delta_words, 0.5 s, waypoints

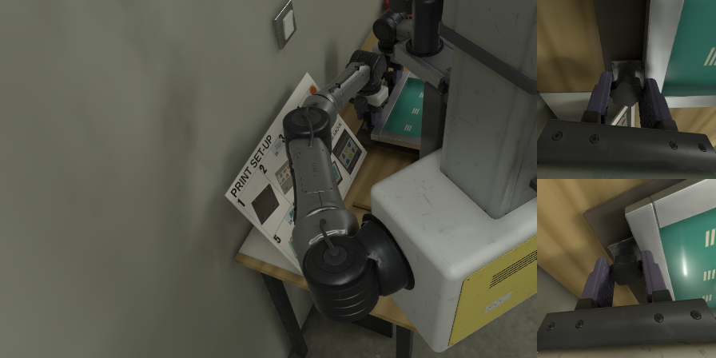R 181 959 1157, 0 100 0, 77 0 -64, 35. L 96 959 997, 0 100 0, 77 0 -64, 35. Base. Camera 1041, -15 75 64, 98 20 0

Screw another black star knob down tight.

R away 1 tipaway 0 open 11 L away 1 tipaway 0 open 11 B500500500
